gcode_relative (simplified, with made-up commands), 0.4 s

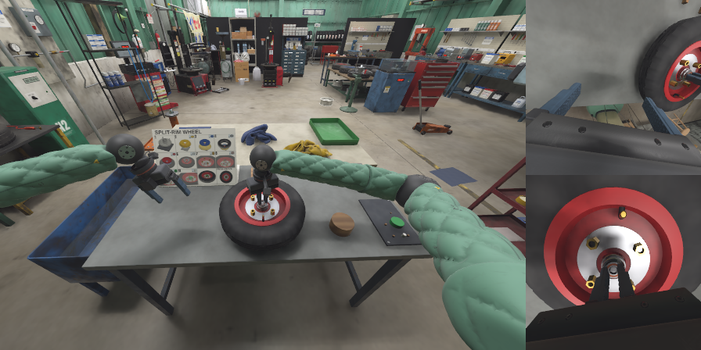R 632 -23 896, 1 0 -100, -34 94 0, 16. L 602 302 969, 0 -34 -94, -6 -94 34, 110. Base. Camera 144 -1 1427, 77 -4 -63, -5 -100 0

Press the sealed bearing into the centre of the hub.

T1 G91 G1 X-0.5 Y0.2 Z-11.2 A0.0 B0.0 C0.0 S15.7
T2 G91 G1 X0.5 Y0.0 Z-0.3
